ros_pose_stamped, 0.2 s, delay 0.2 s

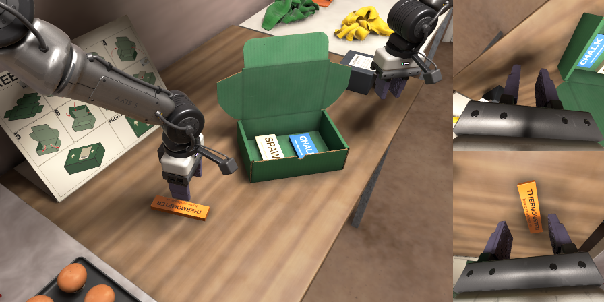R 238 -226 897, 0 0 -100, 79 -62 0, 58. L 193 295 965, 0 -1 -100, -18 -98 0, 26. Base. Camera 756 -327 1476, -68 25 -69, 36 93 -1
right_pose: {position: {x: 0.2376, y: -0.2259, z: 0.8970}, orientation: {x: -0.900, y: -0.437, z: 0.002, w: 0.001}}
right_gripper: {position: 0.0575}
left_pose: {position: {x: 0.1935, y: 0.2955, z: 0.9654}, orientation: {x: 0.996, y: -0.093, z: 0.001, w: 0.003}}
left_gripper: {position: 0.0260}
base: {forward: 0.0000, left: 0.0000, turn_left: 0.000}

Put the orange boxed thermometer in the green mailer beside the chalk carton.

right_pose: {position: {x: 0.2384, y: -0.2324, z: 0.8970}, orientation: {x: -0.896, y: -0.445, z: 0.002, w: 0.000}}
left_pose: {position: {x: 0.1930, y: 0.2958, z: 0.9655}, orientation: {x: 0.996, y: -0.093, z: 0.001, w: 0.002}}
